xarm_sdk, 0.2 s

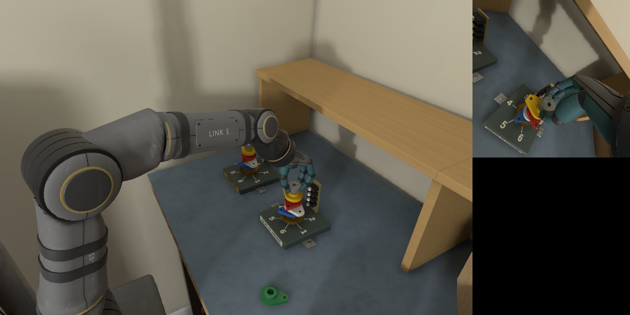R 519 120 123, -1 1 -100, 100 -1 -1, 23, tips 12 22 104, 21 57 106, 5 57 105. Base. Camera 166 -340 584, 35 76 -55, 89 -44 -4
arm.set_servo_cartesian([518.7, 119.8, 122.5, -179.5, -0.7, 89.5])
arm.set_gripper_position(238)
arm.move_thumb(11.6, 21.6, 104.0)
arm.move_index(20.6, 56.9, 105.7)
arm.move_middle(5.3, 56.7, 105.4)
base.move(0.0, 0.0, 0.0)

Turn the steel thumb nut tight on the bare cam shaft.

arm.set_servo_cartesian([519.6, 120.2, 122.2, -179.7, 0.3, 57.5])
arm.set_gripper_position(83)
arm.move_thumb(15.6, 37.6, 100.1)
arm.move_index(18.6, 46.8, 102.7)
arm.move_middle(4.5, 47.6, 102.4)
base.move(-0.2, -0.1, 0.0)
